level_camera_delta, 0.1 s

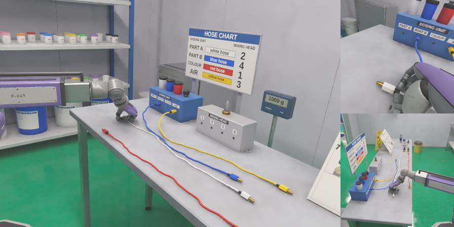R -197 483 1238, -33 91 25, 77 10 63, 0, tips 18 36 104, 19 58 103, 6 36 87, -9 31 78, -18 32 70. Base. Camera 479, 2 33 94, 100 -6 0

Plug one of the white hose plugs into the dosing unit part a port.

R500500500500500500500t500503500i501496500m500500500r500500500l500501500 B500500500
